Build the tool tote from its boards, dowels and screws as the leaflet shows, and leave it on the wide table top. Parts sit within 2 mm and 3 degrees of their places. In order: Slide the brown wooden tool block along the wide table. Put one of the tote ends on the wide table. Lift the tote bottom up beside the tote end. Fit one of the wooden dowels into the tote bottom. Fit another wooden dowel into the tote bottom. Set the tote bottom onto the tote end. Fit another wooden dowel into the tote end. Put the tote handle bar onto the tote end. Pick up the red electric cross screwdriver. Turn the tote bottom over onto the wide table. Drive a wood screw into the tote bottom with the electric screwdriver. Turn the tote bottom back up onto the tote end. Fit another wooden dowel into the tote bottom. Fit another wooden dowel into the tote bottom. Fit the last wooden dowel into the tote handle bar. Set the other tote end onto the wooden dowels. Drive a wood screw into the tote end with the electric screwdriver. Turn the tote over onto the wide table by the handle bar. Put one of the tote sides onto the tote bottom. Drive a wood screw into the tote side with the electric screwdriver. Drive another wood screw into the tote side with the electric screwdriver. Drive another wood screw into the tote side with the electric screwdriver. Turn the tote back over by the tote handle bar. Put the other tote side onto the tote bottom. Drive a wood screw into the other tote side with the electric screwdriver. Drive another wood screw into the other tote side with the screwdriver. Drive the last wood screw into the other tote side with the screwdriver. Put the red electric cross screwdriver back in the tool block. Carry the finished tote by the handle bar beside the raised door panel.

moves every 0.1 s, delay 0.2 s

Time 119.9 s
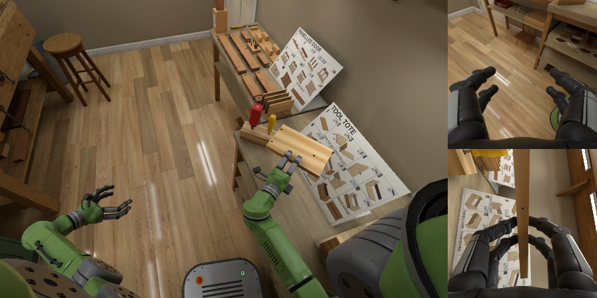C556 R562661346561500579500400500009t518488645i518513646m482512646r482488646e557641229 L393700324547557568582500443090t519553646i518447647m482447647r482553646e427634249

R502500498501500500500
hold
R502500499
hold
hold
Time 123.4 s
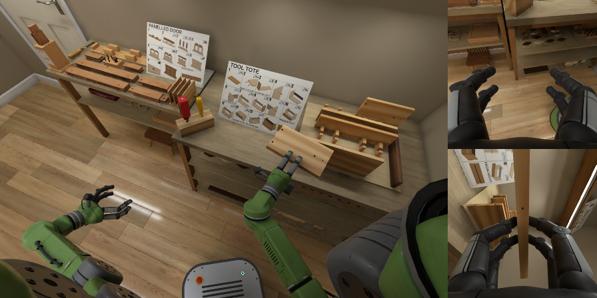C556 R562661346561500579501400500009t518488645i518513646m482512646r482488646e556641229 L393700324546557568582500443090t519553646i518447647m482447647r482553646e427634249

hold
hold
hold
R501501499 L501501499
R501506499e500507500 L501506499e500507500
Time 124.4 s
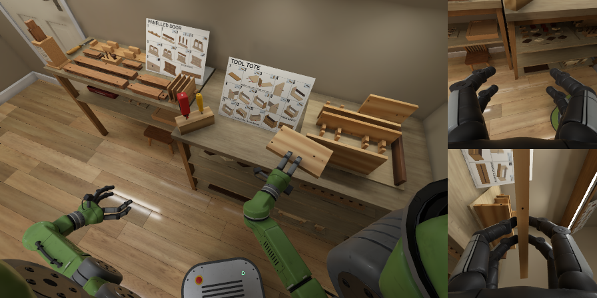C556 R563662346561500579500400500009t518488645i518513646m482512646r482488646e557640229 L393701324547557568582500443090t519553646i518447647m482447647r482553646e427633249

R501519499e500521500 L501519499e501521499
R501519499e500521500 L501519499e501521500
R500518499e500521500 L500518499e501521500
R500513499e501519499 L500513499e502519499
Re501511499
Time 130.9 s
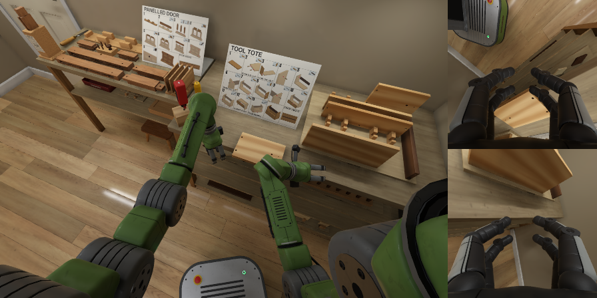C556 R583672337579556524560432457036t518474646i518526647m482526647r482474646e547643246 L492675360512599491466513593026t519521647i518479647m482479647r482521647e463620291

L529492509506529505500
L527492508506527504500
L516494505504517502500
L505497501502506501500
hold
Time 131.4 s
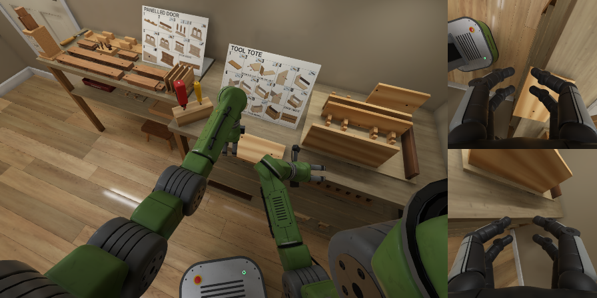C556 R583673337579556524560433457036t518474646i518526647m482526647r482474646e547643246 L507672365501600498517502599026t519521647i518479647m482479647r482521647e475614296

hold
hold
hold
R499499499 L499499499
L498499499
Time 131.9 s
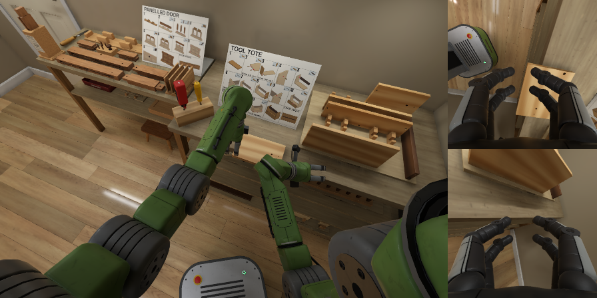C556 R583672337579556524560433457036t518474646i518526647m482526647r482474646e547643246 L509671366500600500522500597026t519521647i518479647m482479647r482521647e476613296

hold
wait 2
R499497499 L499497499
R499492499e500492501 L500492499e500495501
R499484499e500485501 L500484499e500488501
R499477499e500481502 L499476499e500481501
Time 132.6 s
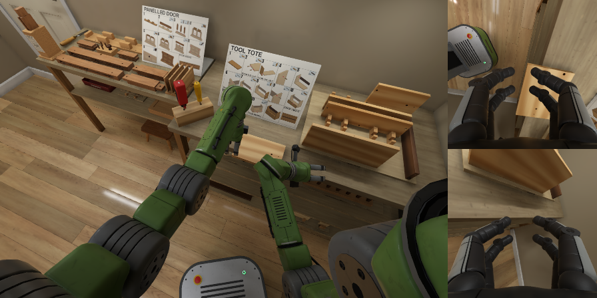C556 R583672337579556524560433457036t518474646i518526647m482526647r482474646e547643246 L509671366500600500522500597026t519521647i518479647m482479647r482521647e476613296

R499476499e500481502 L499476498e500480500
R499478499e500481502 L499478498e500480501
R499480499e500482501 L499481498e500480501
R499480499e500482501 L499481499e500480501
R500482499e500482501 L499482499e500481501
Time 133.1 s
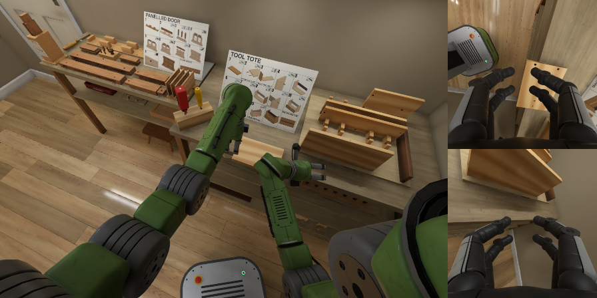C556 R583670337579556524560433457036t518474646i518526647m482526647r482474646e547643246 L509669366500600500522500597026t519521647i518479647m482479647r482521647e476614296

R500482499e500482501 L499481499e500481501
R499481499e500481501 L499481499e500481501
R499481499e500481501 L499481499e500481501
R499483499e500482501 L499483498e500482500
R499488499e500483501 L499488498e500484500
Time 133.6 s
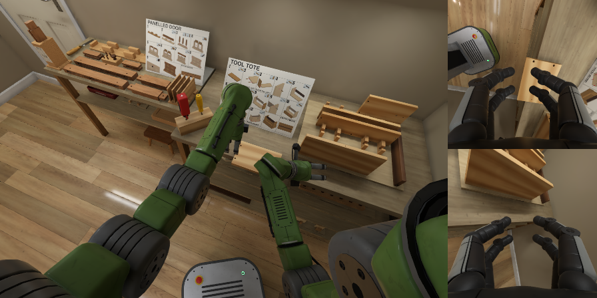C556 R583670337579556524560433457036t518474646i518526647m482526647r482474646e546643246 L509669366500600500522500597026t519521647i518479647m482479647r482521647e476613296

Le500490500
hold
hold
hold
hold
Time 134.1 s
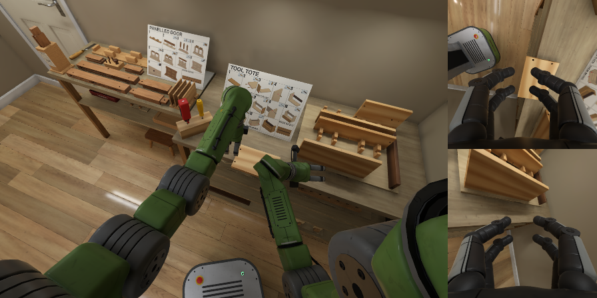C556 R583673337579556524560432457036t518474646i518526647m482526647r482474646e547643246 L509671366500600500522500597026t519521647i518479647m482479647r482521647e476614296

B500499500
B500494498
B500486496
B501478495
B501470493
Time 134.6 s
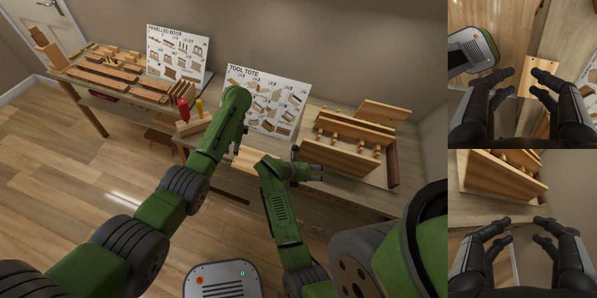C556 R583672337580556524560432457036t518474646i518526647m482526647r482474646e547643246 L509671366500600500522500597026t519521647i518479647m482479647r482521647e476614296

B501463490
B501456489
B501451488
B501446486
B501443485
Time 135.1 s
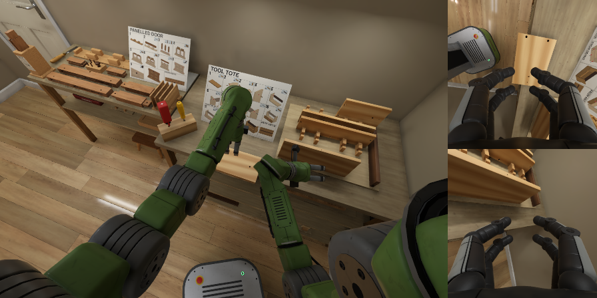C556 R583672337580556524560432457036t518474646i518526647m482526647r482474646e544643246 L509671366500600500522500597026t519521647i518479647m482479647r482521647e473614296

B502441485
B502439485
B501439485
B501440485
B501443485
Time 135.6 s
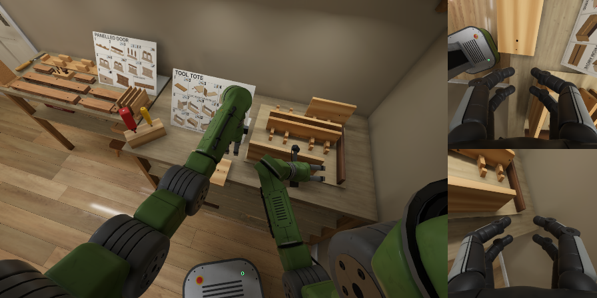C556 R583673337579556524560433457036t518474646i518526647m482526647r482474646e543643246 L509671366500600500522500597026t519521647i518479647m482479647r482521647e472614295

B501445486
B501450487
B502455488
B501461490
B501468492
